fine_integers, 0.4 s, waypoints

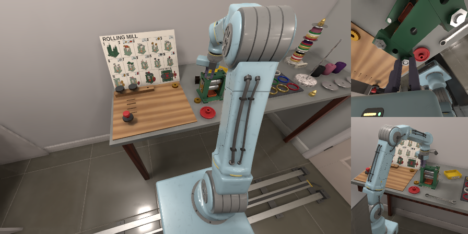R 533 -149 165, 0 0 -100, -56 -83 0, 16. Base. Camera 14 166 557, 61 -16 -78, -25 -97 0
53343,-14853,16470,-29997,9221,28,1599,0,0,0

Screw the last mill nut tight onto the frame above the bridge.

53343,-14853,16470,-29997,9221,28,3098,0,1,0
